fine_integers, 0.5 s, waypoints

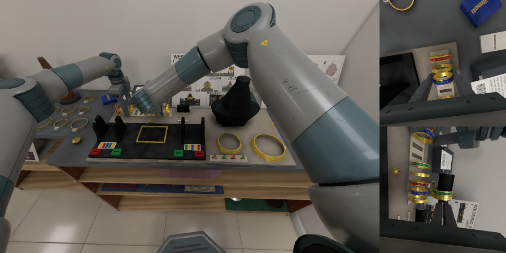R 761 67 150, 87 -11 -47, 47 -7 88, 4. L 793 267 46, 0 0 -100, 99 -14 0, 62. Base. Head -6 46. Camera 138 -7 549, 69 -8 -72, -11 -99 0
76054,6708,15038,16463,14371,8662,439,79267,26734,4613,-23714,-20536,28,6175,0,0,0,-1083,7992

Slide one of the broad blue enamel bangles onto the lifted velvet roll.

76037,6706,15067,16465,14365,8673,0,79117,25582,13737,-23594,-20616,-44,5678,2,-23,1,-1077,7991
